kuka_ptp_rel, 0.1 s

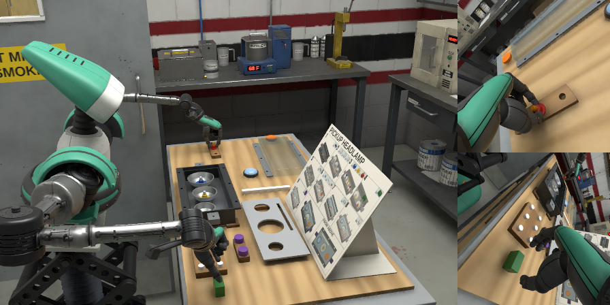R joints 66 111 -61 115 138 -64 -102, 383 -390 86, 36 0 -93, 0 100 0, 56, tips 15 11 124, 24 82 125, 7 82 125, -10 40 66, -21 39 60. L joints 52 98 -49 104 87 -45 12, 492 486 45, 1 0 -100, -100 -1 -1, 4, tips 15 -32 124, 17 -59 125, 6 -44 72, -10 -40 64, -21 -39 57. Torso joints 208. Base. Camera 293 -1270 773, 14 91 -40, 99 -16 -3

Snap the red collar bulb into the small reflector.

R: GRIP(55.7)
L: GRIP(0.0)
L: SET_middle({middle_x 0.0, middle_y 0.1, middle_z -1.0})
L: SET_ring({ring_x 0.0, ring_y 0.0, ring_z -1.3})
L: SET_little({little_x 0.5, little_y 0.0, little_z -1.3})
